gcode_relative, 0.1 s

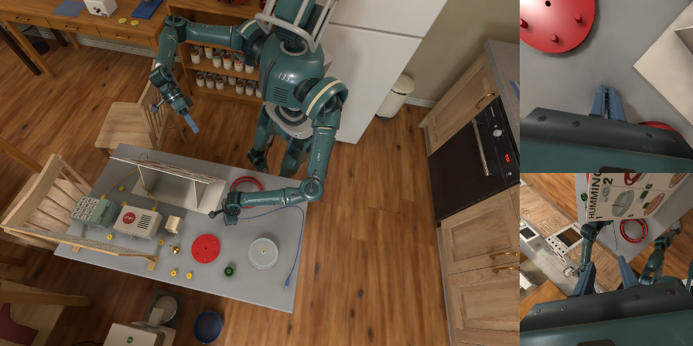R 466 -30 380, -8 71 -70, -23 -70 -68, 40. L 532 214 16, 22 -10 -97, -42 -91 0, 7. Base. Camera 674 579 1151, -32 -36 -88, -78 62 4

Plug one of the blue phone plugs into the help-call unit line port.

T2 G91 G1 X-1.6 Y1.7 Z10.6 A-0.8 B0.2 C0.2 S0.0
